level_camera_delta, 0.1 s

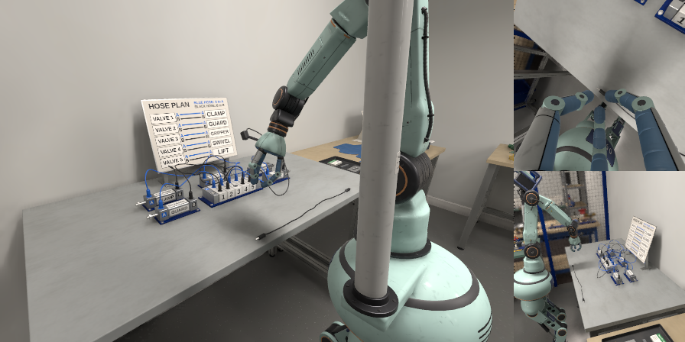R 13 298 698, -33 91 -26, 62 41 67, 21, tips 0 -18 147, 16 9 147, -16 10 147. Base. Camera 1321, 1 36 93, 100 -3 0

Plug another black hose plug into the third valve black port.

R537527487483502513499t500500500i500500500m500500501 B500500500
